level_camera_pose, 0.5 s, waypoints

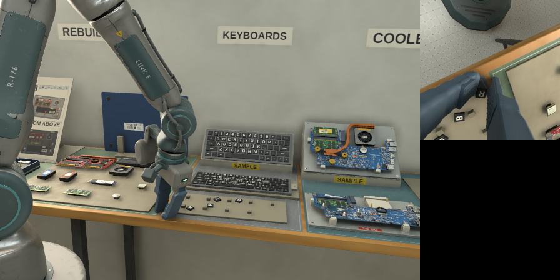R -108 415 838, -17 96 21, -62 -27 74, 18. Base. Camera 427, 1 27 96, 100 -2 0
R473604459483596521438473574018 B500500500

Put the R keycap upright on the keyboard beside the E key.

R473604459483596521438473574013
